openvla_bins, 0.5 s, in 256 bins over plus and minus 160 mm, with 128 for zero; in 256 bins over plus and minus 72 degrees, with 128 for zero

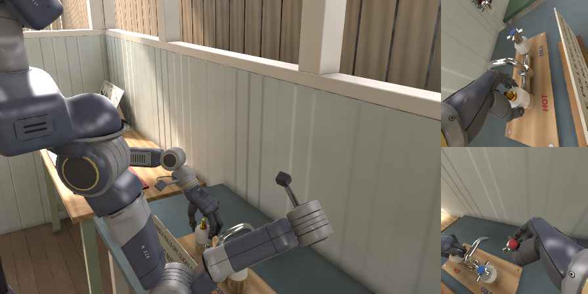R 160 198 954, -42 46 78, 80 -21 56, 12, tips 14 28 124, 15 64 125, 6 45 62, -10 43 55, -22 42 51. L -52 254 1199, 0 93 36, -86 -18 47, 45, tips 15 -17 124, 24 -77 126, 6 -77 125, -10 -41 57, -22 -41 52. Base. Camera 740, 0 -94 -35

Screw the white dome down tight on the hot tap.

128 128 128 128 128 128 1 128 128 128 128 128 128 128 128 128 128 128 128 128 128 128 128 128 128 128 220 162 79 128 128 128 128 128 128 128 128 128 128 127 127 128 128 127 128 128 128
